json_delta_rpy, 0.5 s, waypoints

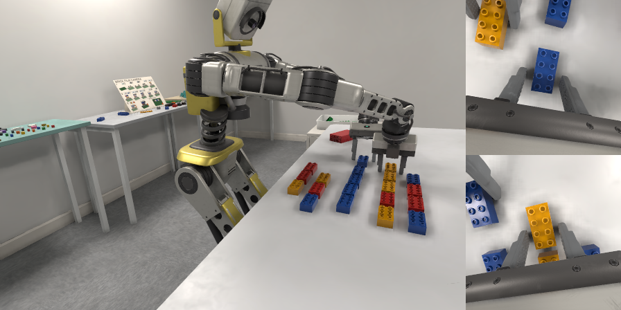R 525 73 18, 1 34 -94, 100 -5 -1, 48. L 443 158 19, -2 -47 -88, -100 6 0, 54. Base. Camera 476 -887 373, -45 84 -31, 89 45 -7

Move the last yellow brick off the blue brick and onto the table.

{"right": {"position": {"x": -10.9, "y": -28.5, "z": 63.1}, "rotation": {"roll": -2.5, "pitch": -0.2, "yaw": 0.0}}, "left": {"position": {"x": 1.1, "y": 10.6, "z": 70.5}, "rotation": {"roll": 8.0, "pitch": -0.4, "yaw": 0.5}}}
